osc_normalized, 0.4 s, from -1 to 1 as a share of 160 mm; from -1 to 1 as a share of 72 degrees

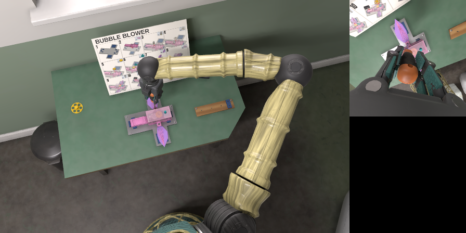R 641 -334 940, 1 0 -100, -92 -38 -1, 30. Base. Camera 155 -78 2141, 28 -21 -94, -61 -79 0

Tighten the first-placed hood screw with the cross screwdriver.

[0.007, 0.008, -0.001, 0.006, 0.001, -0.512, 0.64, 0.000, 0.000, 0.000]
